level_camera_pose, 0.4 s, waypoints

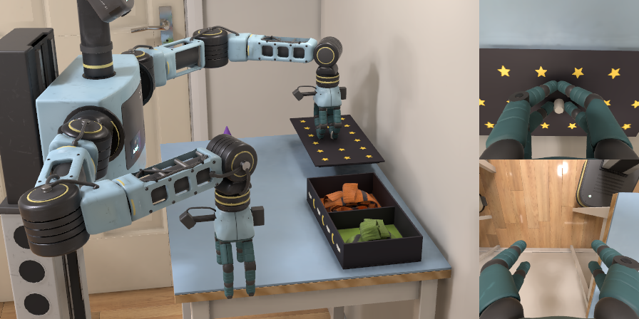R -28 738 1217, 0 100 0, -15 0 99, 95, tips 19 -56 131, 19 55 131, -19 55 131, -19 -55 131. L 209 773 1971, 0 100 0, -14 0 99, 0, tips 18 4 131, 19 -9 131, -19 -15 131, -19 15 131. Base. Camera 861, -1 39 92, 100 3 0
R493684554500600500485500599095t500500500i500500500m500500500r500500500 L552693743500600500486500599000t500500500i500500500m500500500r500500500 B500500500

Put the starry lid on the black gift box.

R493685554500600500485500599095i500501500m500501500 L554688702500600500486500599000t500498499i500505498m500506498r500495498
